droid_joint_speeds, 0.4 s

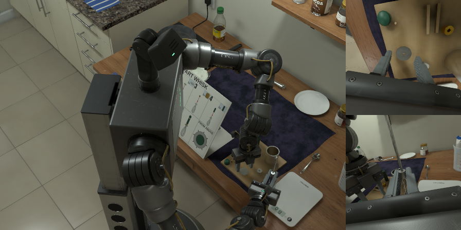R joints 22 24 -55 91 -16 13 -151, 493 36 159, 36 93 -2, 93 -36 -1, 13. L joints 80 15 -125 108 -56 -20 115, 390 140 49, 0 0 -100, 91 42 0, 50. Torso joints 820. Base. Camera 282 -963 1570, -11 66 -74, 99 13 -4

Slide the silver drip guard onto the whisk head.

[0.00, 0.00, 0.00, 0.00, 0.00, 0.00, 0.00, 1.00, -0.09, -0.02, -0.05, -0.12, 0.09, -0.05, -0.10, 0.54, 0.000, 0.000, 0.000, 0.000]
